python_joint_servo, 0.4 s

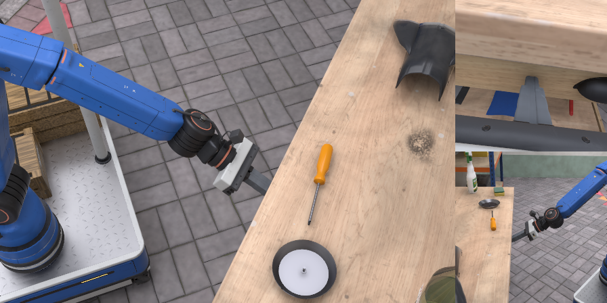R joints -66 9 117 -105 18 117, 664 604 42, 61 62 -50, 71 -71 -1, 0. Camera 1285 255 1191, -56 19 -80, 35 94 -2
arm.servo_j([-1.148, 0.160, 2.050, -1.836, 0.316, 2.048])
arm.gripper.move(0.000)

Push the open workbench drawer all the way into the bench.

arm.servo_j([-1.140, 0.185, 2.017, -1.830, 0.309, 2.035])
